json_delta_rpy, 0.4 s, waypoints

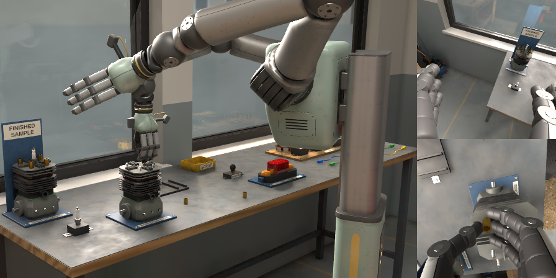R 602 -64 201, 1 0 -100, -86 51 -1, 9, tips 0 -14 144, 23 9 145, 0 13 147, -23 10 145. L 470 420 470, 86 -7 -50, -8 -100 0, 126, tips 0 76 145, 23 -74 147, 0 -74 147, -23 -74 147. Base. Camera -254 1536 661, 36 -91 -22, -93 -37 1

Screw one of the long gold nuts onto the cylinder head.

{"right": {"position": {"x": 0.3, "y": 1.2, "z": 1.2}, "rotation": {"roll": 0.6, "pitch": 0.3, "yaw": -52.0}, "grip": 0.00, "thumb": {"thumb_x": 0.0, "thumb_y": 6.9, "thumb_z": -3.0}, "index": {"index_x": 0.0, "index_y": -0.2, "index_z": 0.0}, "middle": {"middle_x": 0.0, "middle_y": -7.9, "middle_z": -2.9}, "ring": {"ring_x": 0.0, "ring_y": -0.1, "ring_z": 0.0}}, "left": {"position": {"x": -0.2, "y": 0.5, "z": -0.3}, "rotation": {"roll": -0.1, "pitch": 0.0, "yaw": 0.0}}, "base": {"forward": 0.0, "left": 0.1, "turn_left": 0.0}}
